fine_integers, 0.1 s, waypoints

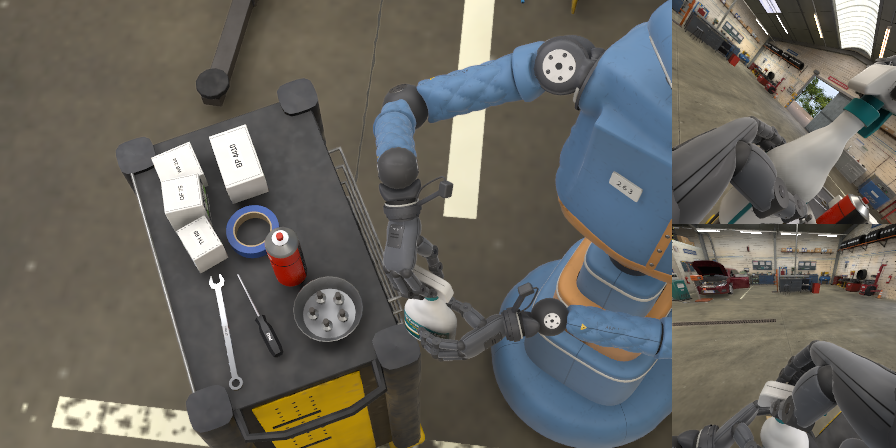R 499 -233 1298, -5 58 -82, 100 9 1, 18, tips 17 27 123, 25 61 125, 6 62 125, -14 59 121. L 507 -224 1134, 13 -98 -17, -99 -12 -3, 60, tips 17 -1 124, 26 -78 125, 6 -78 124, -15 -78 121. Camera 1030 121 2872, -30 -32 -90, -60 80 -9
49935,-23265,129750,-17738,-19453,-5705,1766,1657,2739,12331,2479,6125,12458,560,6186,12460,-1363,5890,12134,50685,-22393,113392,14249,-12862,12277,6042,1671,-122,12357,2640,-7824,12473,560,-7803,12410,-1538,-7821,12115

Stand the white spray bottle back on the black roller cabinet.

49853,-23658,130143,-17941,-19380,-5800,259,2197,6565,10582,2283,3916,11470,560,4979,11933,-1370,5368,11934,50480,-21194,113495,14320,-12872,12210,8262,1674,726,12252,2842,-9552,12475,560,-9631,12409,-1692,-9660,12119
